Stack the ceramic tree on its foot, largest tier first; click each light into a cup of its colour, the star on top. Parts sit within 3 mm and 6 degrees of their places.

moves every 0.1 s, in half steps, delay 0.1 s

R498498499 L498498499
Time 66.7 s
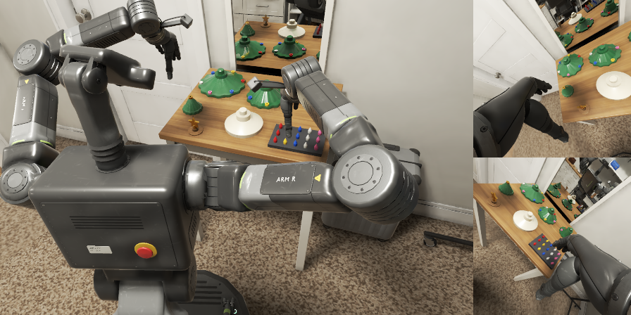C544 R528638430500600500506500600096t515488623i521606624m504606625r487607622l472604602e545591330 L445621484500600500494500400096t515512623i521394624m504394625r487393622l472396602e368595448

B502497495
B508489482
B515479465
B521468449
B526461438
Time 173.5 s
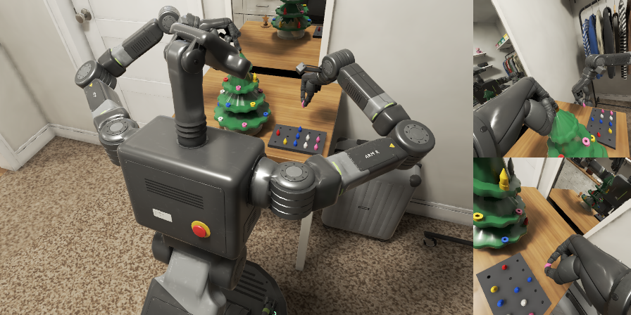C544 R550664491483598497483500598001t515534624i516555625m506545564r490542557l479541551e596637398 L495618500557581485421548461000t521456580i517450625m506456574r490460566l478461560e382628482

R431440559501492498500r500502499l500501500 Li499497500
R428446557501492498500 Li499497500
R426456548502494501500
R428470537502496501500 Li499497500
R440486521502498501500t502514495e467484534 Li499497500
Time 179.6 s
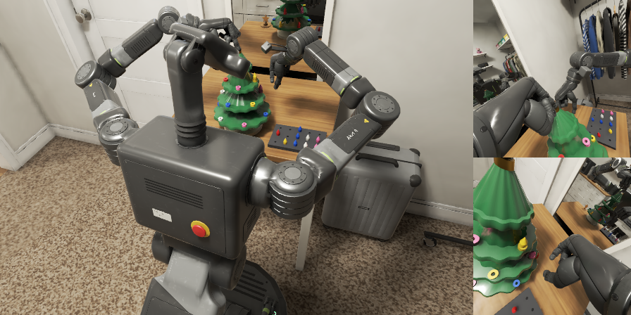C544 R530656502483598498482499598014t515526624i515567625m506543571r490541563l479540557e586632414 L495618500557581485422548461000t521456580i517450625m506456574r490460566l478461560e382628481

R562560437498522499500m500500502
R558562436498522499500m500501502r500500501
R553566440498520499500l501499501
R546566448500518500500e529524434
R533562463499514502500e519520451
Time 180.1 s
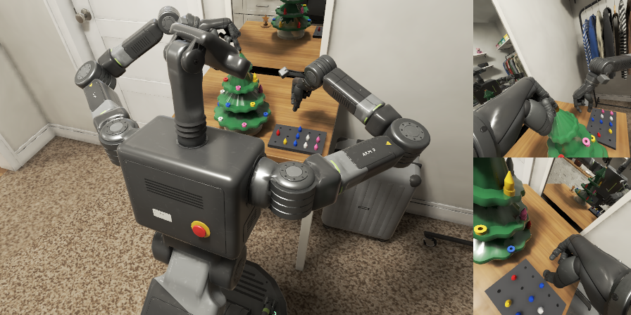C544 R544670488483599500500499600014t515526624i515567625m507544574r490540566l479540559e595639399 L495618500557581485422548461000t521456580i517450625m506456574r490460566l478461560e382628481

R521554475498508499500
R510542487498504499500
R504530493
R501516498
hold
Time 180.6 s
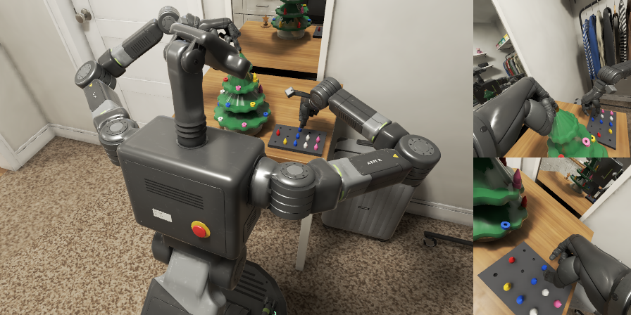C544 R549683482483599501507500600014t515526624i515567625m507544574r490540566l479539560e598644391 L495618500557581485422548461000t521456580i517450625m506456574r490460566l478461560e382628481

Li499498500
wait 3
R500498500
R499498502
hold
Li499497500
hold
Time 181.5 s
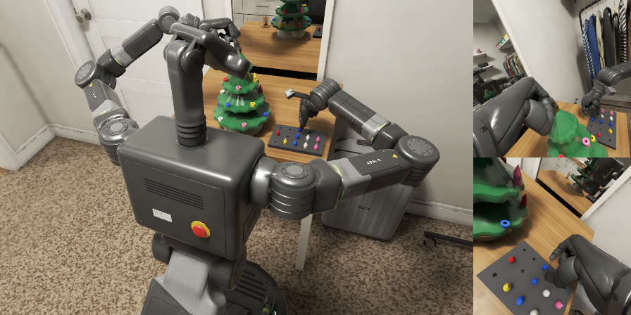C544 R549684482483599501507500600014t515526624i515567625m507544574r490540566l479539560e598644391 L495618500557581485422548461000t521456580i517449625m506456574r490460566l478461560e382628481

hold
R499512497t500504500i501495500 L503510499
R499524497 L503506499
R499528497i501494500 L504504498
R501518498t500503500i500495500 L502500497i499497500
Rt500503500i500495500
R499500497i500495500
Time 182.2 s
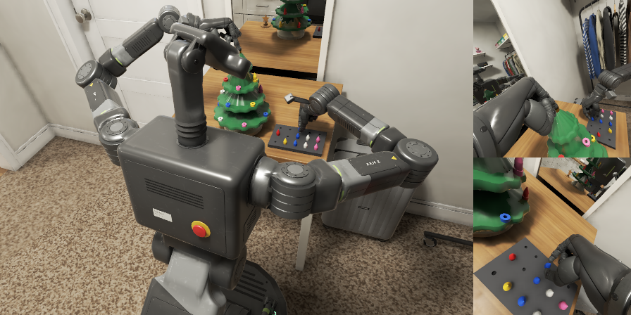C544 R549689482483599501507500600006t515531624i516560626m507544574r490540566l479539560e598646390 L495618500556581485421547461000t521456580i517450625m506456574r490460566l478461560e382627482

Rt500503500i501494500
Rt499504501i500499500 Li499496501
Rt500501500i501497499
Rt500505498i501492497m500500499r500500499l500500499 Li499495501
R499494497t501510496i502486495m500500497r500500497l500500497 Li499495501
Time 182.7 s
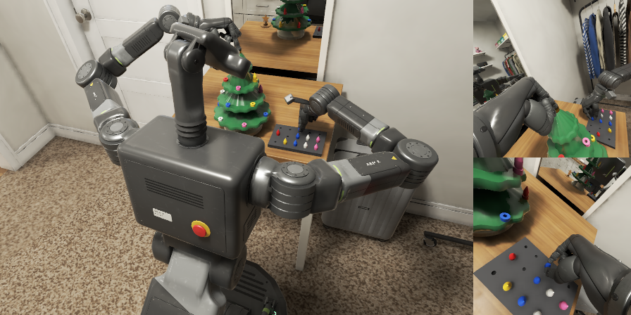C544 R549688482483599501507500600003t515533625i516558626m507544574r490540566l479539560e598646390 L495618500556581485421547461000t521456580i517450625m506456574r490460566l478461560e382627482

R501484498t502514495i503485494
R498472499m500500497r500500497l501500497
R496462500502502501500t502514496i502486495m500500497r500500497l501501497
R485446498502510501500m500500497r500500497
R473434498500520500500m500500497r500500497l500500498e494468527
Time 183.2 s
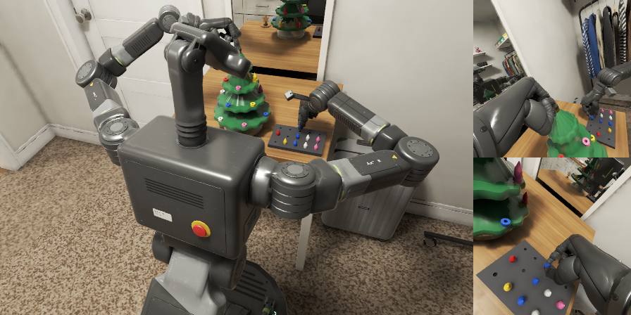C544 R549684482483599501507500600001t515533624i517555625m507544570r490540562l479539556e598645391 L495618500556581485421547461000t521456580i517450625m506456574r490460566l478461560e382627482

R456426500500528500500m500500497r500500497l500500498
R442430501500534500500
R429444503500536500500m500500497r500501498l500501498
R424458507500534500500
R433480512498526499500m500500497r499501499l500501499
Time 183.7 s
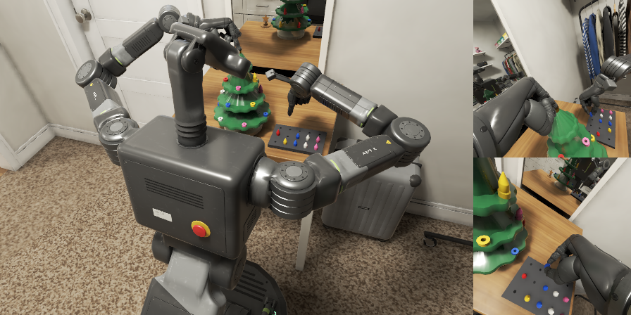C544 R535667483484598507535500594001t515534624i516555626m507544566r491540558l479540552e591636407 L495618500556581485421547461000t521456580i517449625m506456574r490460566l478461560e382627482

R448498514498516499500
R465508512m500501498r499501499l500501499e476496534 L501500498
R477508508
R489504503
R497500501502500501500r500502499
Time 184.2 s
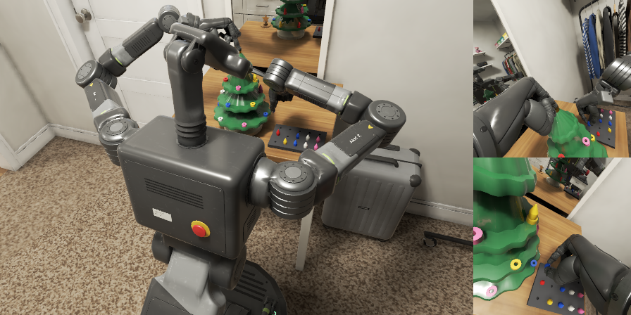C544 R524667486485599507544500590001t515534624i516555626m507545563r490541557l478541551e585634415 L495618500556581485421547461000t521456580i517449625m506456574r490460566l478461560e382628482

hold
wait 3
Li499496500
hold
Rt503514496
hold
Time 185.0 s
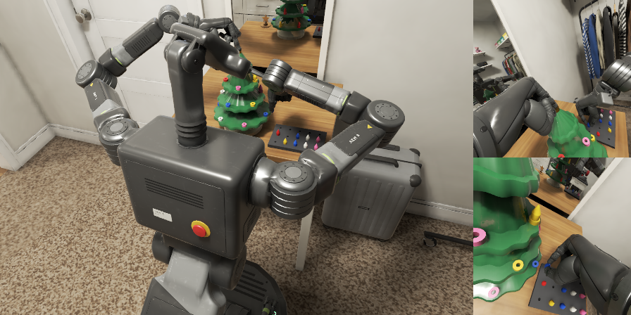C544 R524667487484598508544500590002t515534624i516555626m507545563r490543556l478542551e585635416 L495618500556581485421547461000t521456580i517449625m506456574r490460566l478461560e382628482

Li499497500
hold
hold
R502498497
hold
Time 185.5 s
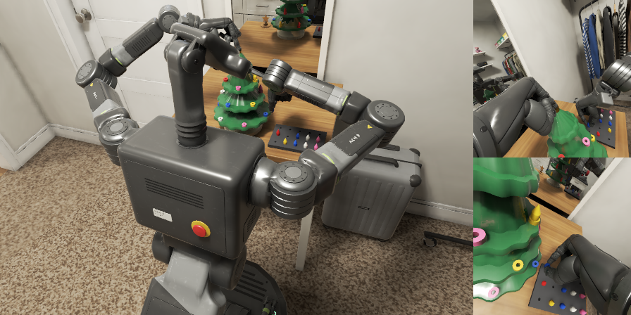C544 R524667487484598508544500590001t516534624i516555626m507545563r490543556l478542551e585635415 L495618500556581485421547461000t521456580i517450625m506456574r490460566l478461560e382628482

hold
R499498497
hold
R495498501499500502500
R487500506498500503500
R480502511497500505500
R479504513498500508500
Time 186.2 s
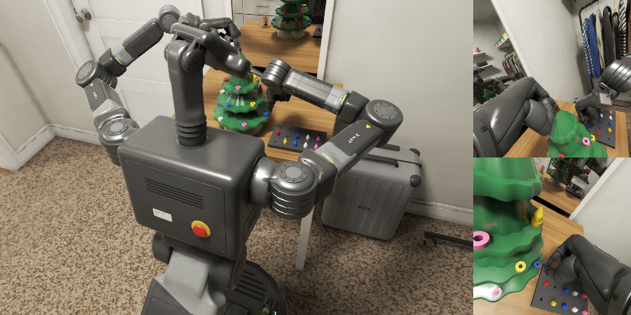C544 R522667487483598507544502590001t516534624i516555626m507545563r490543556l478542551e584635416 L495618500556581485421547461000t521456580i517450625m506456574r490460566l478461560e382628482

R482506511499500506500
R490508506500500504500
R497508501499500502500
R501508498
R501510498
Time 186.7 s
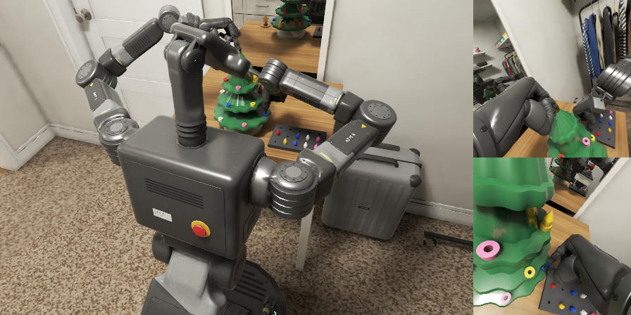C544 R519669490479598505544505590001t516534624i516555626m507545563r490543556l478542551e582637419 L495618500556581485421547461000t521456580i517450625m506456574r490460566l478461560e382628482

R499512497
R499516497 L501504498
R499522497 L501506498
R499522497t500514495 L500508500
R498518499 Li499497500
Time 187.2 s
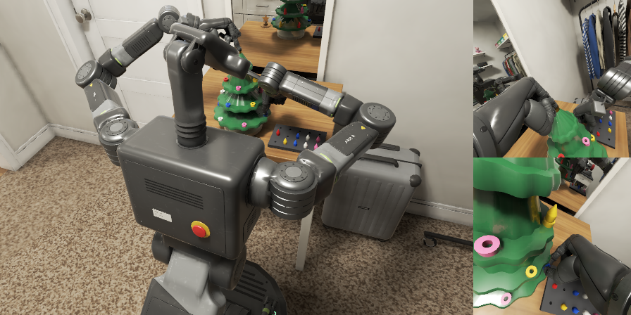C544 R519672490479598506544504590002t517534624i516555626m507545563r490543556l478542551e582639419 L495618500557581485421548461000t521456580i517448626m506456574r490460566l478461560e382628482

R498508499 L499502502e497494498
R498498499 L500494500
R499494497 L500490500
Li499498500
Li500499500
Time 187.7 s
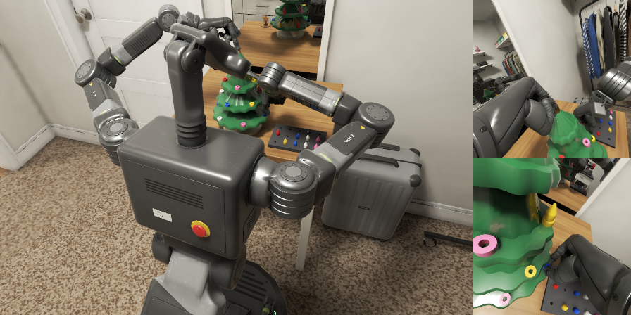C544 R518672490479598505544505590002t517534624i516555626m507545563r490543556l478542551e581639419 L495617501556581484421547461000t521456580i517450625m506456574r490460566l478461560e382627482

Li500501500
hold
hold
Rt500510497i502490496 L499488497i501500500
R501498498t500504499i501496499 L501480498i500501500
Rt500499500i500501500 L502482497
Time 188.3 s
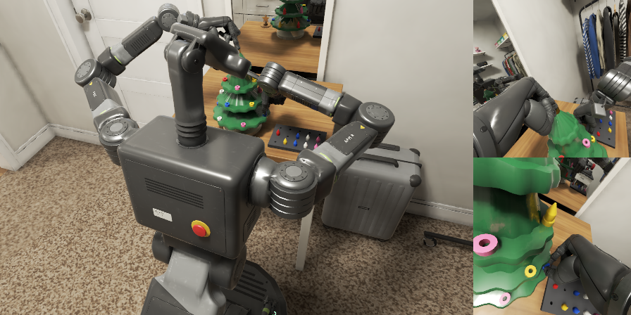C544 R518672490479598505544505590002t517534624i516555626m507545563r490543556l478542551e581639419 L495616501556581485421547461000t521456580i517452625m506456574r490460566l478461560e382626482

Rt500499500
Rt500498500i500502500
Rt500498500i500502500
Rt500494500i499507500m500500502r500499501l500499501
Rt499493500i499510499m500501504r500500503
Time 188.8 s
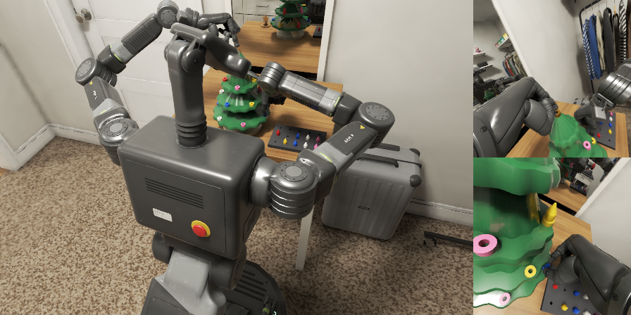C544 R518672490479598505544505590006t517531624i516558626m507545563r490543556l478542551e581639419 L495614501556581485421547461000t521456580i517454624m506456574r490460566l478461560e383625482

Rt499495500i499508499m500499505r500499504l500499504
Rt499499500m500498507r500497504
R501498498500498500500t499502500r500498506l501499506
R500498504500492500500m499501503r500500504l501500503
R500500512500486500500m499500502r500501504l500500503e505496496
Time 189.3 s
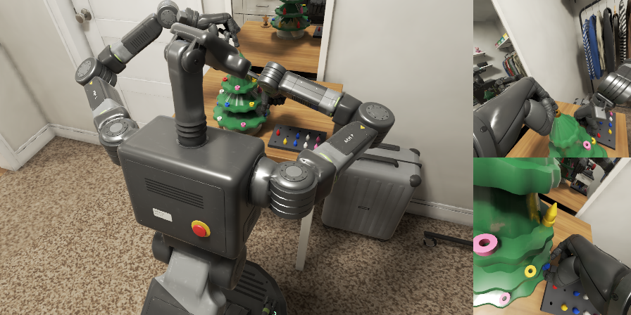C544 R518672490479598505543505590014t515526624i515567625m507543571r490540563l478540556e581639419 L495614501556581485421547461000t521456580i517454624m506456574r490460566l478461560e383625482

R503500518500480500500m500500502r500500502l500500502
R509498521502476501500m500500502l500499502
R510498527502472501500t500501500m500500502r500499501
R509498528500470500500
R505498531500468500500t500502500
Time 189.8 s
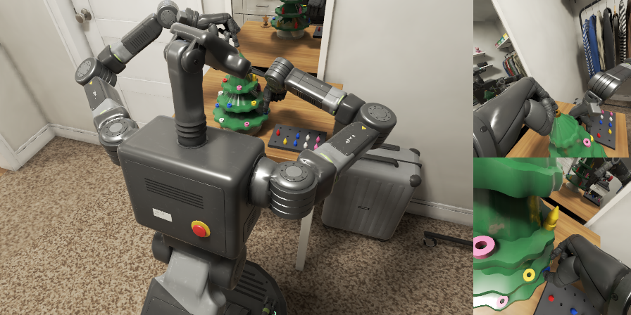C544 R519672497479598499520505598016t515525625i515567625m506544574r490540566l478539559e582639419 L495614501556581485421547461000t521456580i517454624m506456574r490460566l478461560e383625482

R503498532502468501500
R501498531502466501500t500503499
R499498530502464501500
R496498530500464500500t500503499
R493498528500466500500
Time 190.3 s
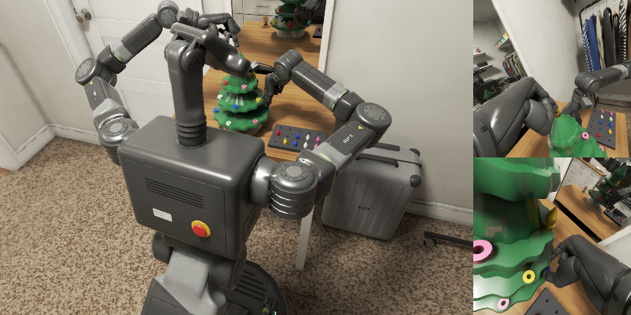C544 R519672505479598493490505599015t515526624i515567625m506543574r490540566l478539559e579640422 L495614501556581485421547461000t521456580i517454624m506456574r490460566l478461560e383625482

R492498526502466501500t500503499
R490498525502466501500t501503500
R491498523502468501500
R490498522501470498500
R489498519501472498500
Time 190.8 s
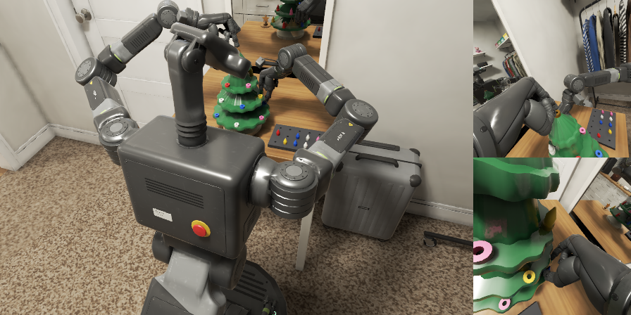C544 R517672511481597488464505593014t515527624i515567625m506543574r490540566l478539559e573641426 L495614501556581485421547461000t521456580i517454624m506456574r490460566l478461560e383625482

R488498516500476500500
R490498513500478500500
R492498509500482500500
R495498504e488492509
hold
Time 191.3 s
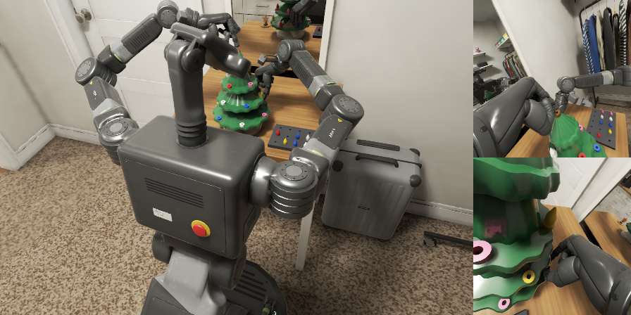C544 R515672515485597484446505584014t515527625i515567625m506543574r490540566l478539559e565640432 L495614501556581485421547461000t521456580i517454624m506456574r490460566l478461560e383625482

hold
hold
R511490502
R521484503
R534476501
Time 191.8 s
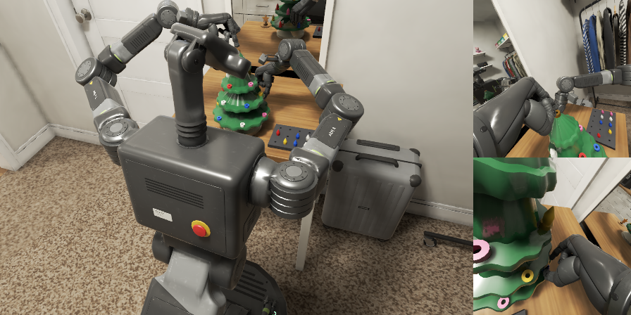C544 R516671515485598484447505584013t516528624i515567625m506543574r490540566l478539559e565639432 L495614501556581485421547461000t521456580i517454624m506456574r490460566l478461560e383625482

R543476493503504499500t500499500
R546478473503506499500
R544486452503508499500
R536498426502510501500
R527508409503514499500t500499500
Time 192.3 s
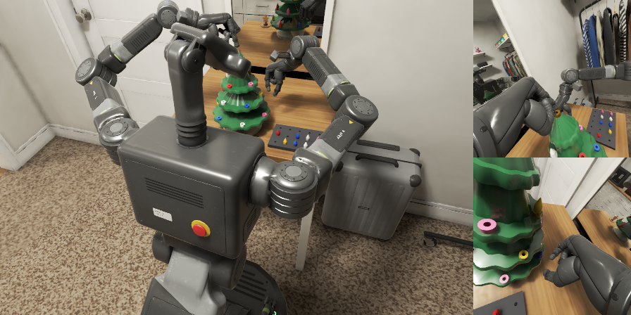C544 R526667510484598487450504587013t515528624i515567625m506543574r490540566l478539559e573638427 L495614501556581485421547461000t521456580i517454624m506456574r490460566l478461560e383625482

R520514398503516499500e574514416
R515516393503518499500
R514518392503518499500
R513522394503516499500
R513526401500514500500
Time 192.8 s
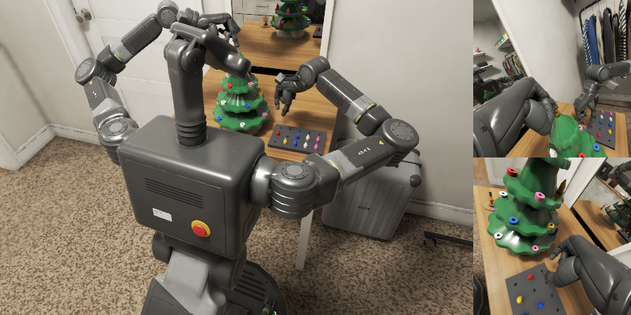C544 R531671484484598493464501593014t515527624i515567625m506543574r490540566l478539559e591642405 L495614500556581485421547461000t521456580i517454624m506456574r490460566l478461560e383625482

R512532412500512500500
R507538435500508500500
R504538456500506500500
R501534478
R501526491
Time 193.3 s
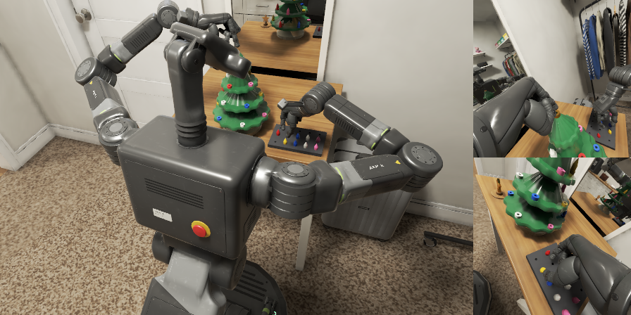C544 R533681466483598495473500596014t515527624i515567625m506543574r490540566l478539559e599647386 L495614501556581485421547461000t521456580i517454624m506456574r490460566l478461560e383625482

R499514497
hold
hold
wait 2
R500498500
hold
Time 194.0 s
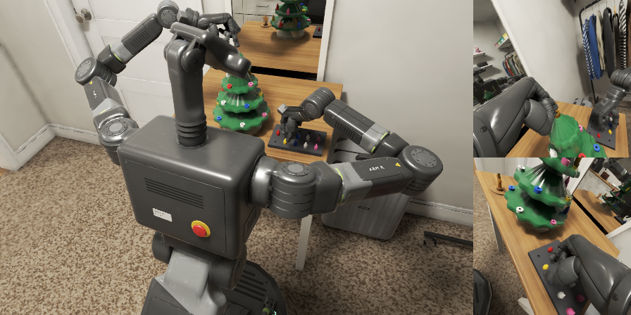C544 R533683466483598495473501596014t515527624i515567625m506543574r490540566l478539559e599648386 L495614501556581485421547461000t521456580i517454624m506456574r490460566l478461560e383625482

hold
hold
R500512500503500499500t500505500i500497500 L500502500
R499524502e501506498 L500508500
R498526499i500496500 L500512500
R500516500t500504500i500496500 L500512500
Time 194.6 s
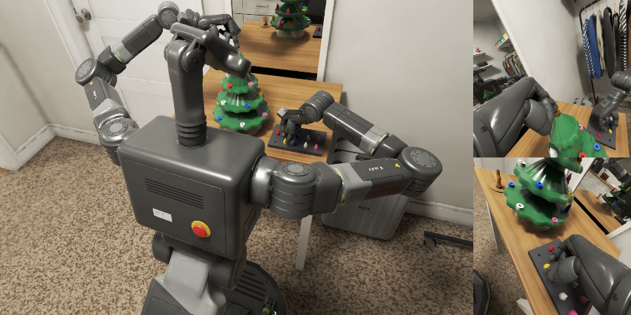C544 R533688467483599495473500596008t515531624i515565625m506544574r490540566l478539559e599649386 L495616501556581485421547461000t521456580i517454624m506456574r490460566l478461560e383626482

R501508498t500504500 L499510497
Rt499504500i500496500 L499512497
Rt499504500i500496500 L499512497
Rt499499500i500496500 L501514498i500499500
Rt500498500 L501516498i500499500
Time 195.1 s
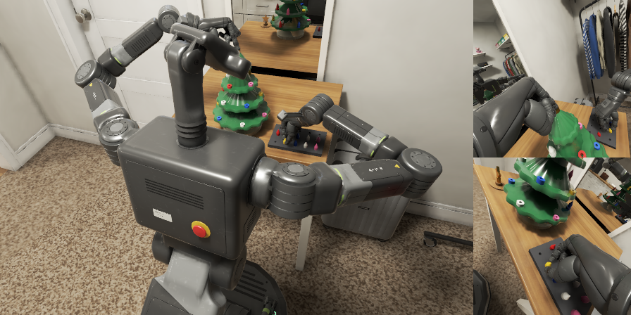C544 R534689467483599496473500596002t515535625i516560625m506544574r490540566l478539559e599649385 L495618501557581485421548461000t521456580i517452625m506456574r490460566l478461560e382627482

R500498500t501506498i501496498
R498492499t501513496i501492497m500500497r500500497l501501498 L503514499
R498484499t502517495i502489496
R499474502t501514495i502488496m500500497r500500497l501501497
R500466504m500500497r500500497
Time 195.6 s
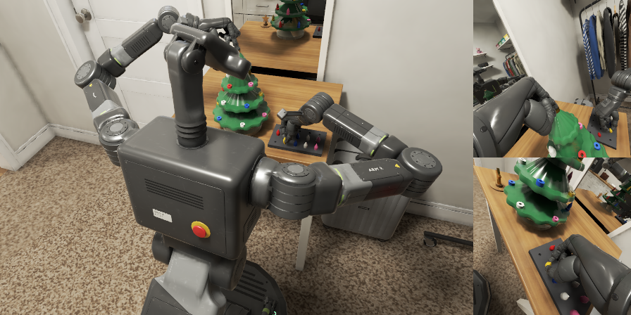C544 R533687467483598496473500596000t515538624i516559625m506544572r490540563l479540558e599649386 L495618501557581485422548461000t521456580i517452624m506456574r490460566l478461560e382628481

R500452512500504500500m500500497r500500497l500500498
R497440521500508500500i502487495m500500497r500500497l500500498
R496428539500512500500t502512496m500500497r500500497l500500498 Li499499500
R493422556500514500500
R492420567500518500500i502488496m500500497r500501497l500501498 Li499498500
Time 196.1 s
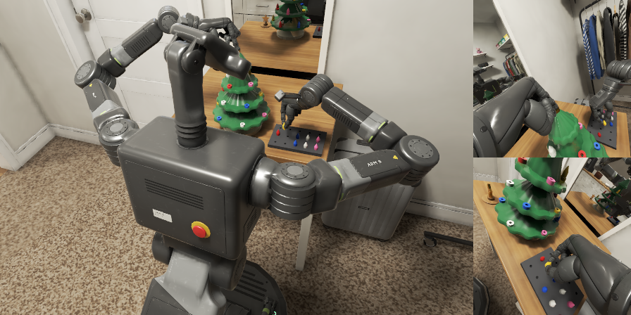C544 R533671475483598497480500598000t515537624i516558625m506544567r490540559l479540554e597643395 L495618501557581485422548461000t521456580i517452624m506456574r490460566l478461560e382628481

R490422573500520500500e469454570
R489426575500520500500m500500497l500501498
R488430574501520498500
R479442564501516498500m500501498r500501499
R471454557500514500500 Li499498500
